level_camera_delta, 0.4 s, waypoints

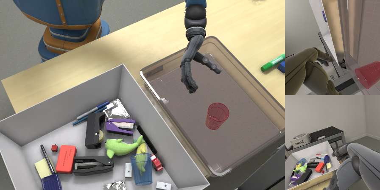R -494 722 584, 80 59 -6, -3 -6 -100, 96, tips 17 -13 122, 29 106 124, 6 107 125, -18 107 121. L 221 826 564, 58 36 -73, 79 -6 61, 96, tips 17 10 123, 29 -103 125, 6 -104 125, -18 -103 121. Camera 998, 2 85 52, 100 -3 0

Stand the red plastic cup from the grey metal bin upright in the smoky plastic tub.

done
